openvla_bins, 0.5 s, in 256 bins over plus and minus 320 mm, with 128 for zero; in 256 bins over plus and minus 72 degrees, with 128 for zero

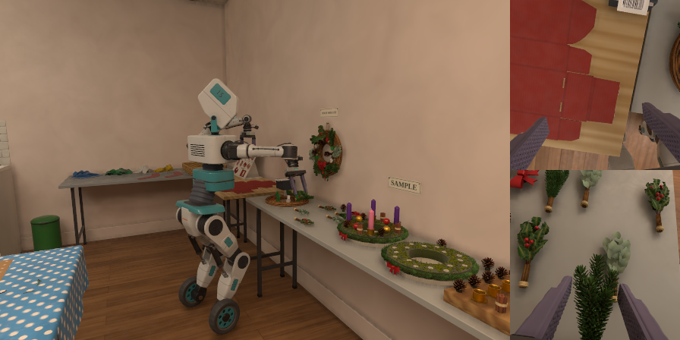R 284 140 1978, 22 92 -33, -92 8 -38, 63. L -55 -131 2468, 2 99 14, 64 10 -76, 128. Base. Camera 535, -2 -99 -14

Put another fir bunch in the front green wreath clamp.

93 126 164 128 124 127 117 128 128 128 128 128 128 255 128 128 128
